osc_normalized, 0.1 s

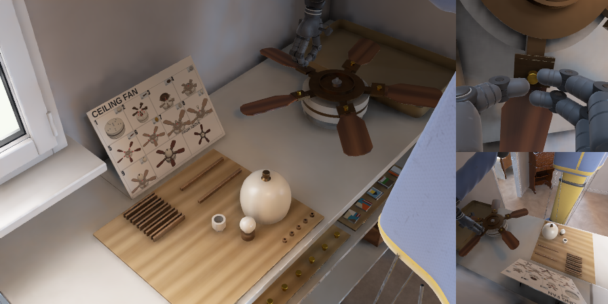R 1020 -381 933, -9 19 -98, -21 96 20, 4, tips 0 -15 159, 15 15 161, -15 8 158. Base. Camera -250 747 1996, 64 -39 -66, -55 -84 -3

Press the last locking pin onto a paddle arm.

[-0.004, -0.001, 0.002, 0.000, 0.000, 0.000, 1.00, 0.000, 0.000, 0.000, 0.000, 0.000, 0.000, 0.000, 0.000, 0.000, 0.000, 0.000, 0.000]
